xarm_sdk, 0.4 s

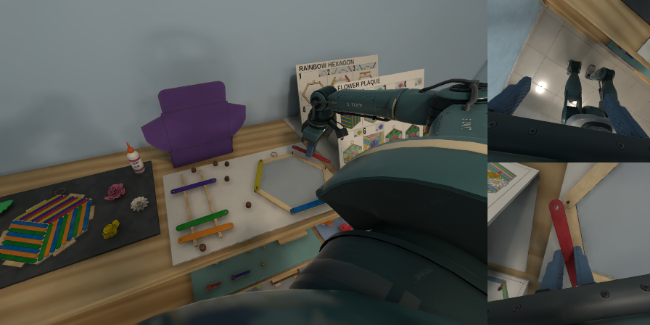R 365 -618 53, 2 -8 -100, -18 98 -8, 17. L 275 220 332, 0 0 -100, 0 -100 0, 110. Base. Head -41 42. Camera 92 -55 523, 56 -49 -67, -66 -75 0
right.set_servo_cartesian([365.1, -618.1, 53.0, -175.4, 0.1, -169.8])
right.set_gripper_position(131)
left.set_servo_cartesian([275.2, 219.6, 331.5, 179.9, 0.0, 0.0])
left.set_gripper_position(850)
base.move(0.0, 0.0, 0.0)
head.move(-41.3, 42.2)

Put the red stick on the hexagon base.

right.set_servo_cartesian([364.2, -622.5, 50.3, -175.1, 0.1, -170.8])
right.set_gripper_position(86)
base.move(-0.1, 0.0, 0.0)
